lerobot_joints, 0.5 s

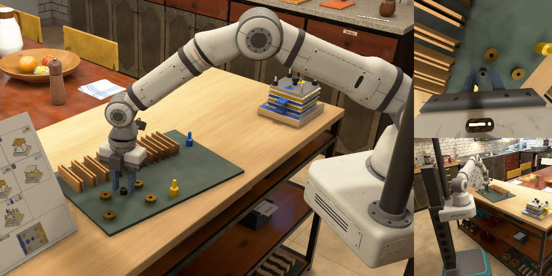R joints -62 63 67 0 49 103, 376 605 31, 1 1 -100, -66 -76 -1, 34. Torso joints 550. Base. Camera -692 854 775, 80 -36 -48, -38 -92 5
{"j1.pos": -62.4, "j2.pos": 63.3, "j3.pos": 67.2, "j4.pos": -0.2, "j5.pos": 49.0, "j6.pos": 103.5, "grip.pos": 31, "t1.pos": 549.6, "forward.pos": 0.0, "left.pos": 0.0, "turn_left.pos": 0.0}

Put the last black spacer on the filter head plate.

{"j1.pos": -62.4, "j2.pos": 63.9, "j3.pos": 67.0, "j4.pos": -0.2, "j5.pos": 48.4, "j6.pos": 103.4, "grip.pos": 0, "t1.pos": 549.7, "forward.pos": 0.0, "left.pos": 0.0, "turn_left.pos": 0.0}
